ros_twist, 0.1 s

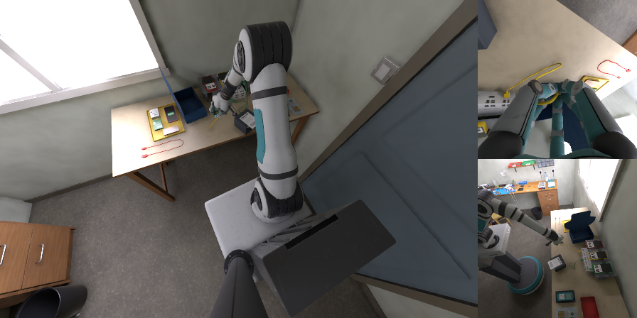R 654 -17 996, 26 36 -90, 51 74 44, 4, tips 0 -11 146, 11 -4 146, 6 8 145, -6 8 145, -11 -4 146. Base. Camera 0 158 1692, 41 -21 -89, -44 -90 0

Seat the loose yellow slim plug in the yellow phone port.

twist: {linear: {x: 0.062, y: -0.074, z: 0.028}, angular: {x: 0.00, y: -0.07, z: -0.49}}
gripper: {position: 0.022}
thumb: {thumb_x: 0.000, thumb_y: 0.000, thumb_z: 0.000}
index: {index_x: 0.000, index_y: 0.000, index_z: 0.000}
middle: {middle_x: 0.000, middle_y: 0.000, middle_z: 0.000}
ring: {ring_x: 0.000, ring_y: 0.000, ring_z: 0.000}
little: {little_x: 0.000, little_y: 0.000, little_z: 0.000}
cmd_vel: {linear: {x: 0.000, y: 0.000}, angular: {z: 0.00}}
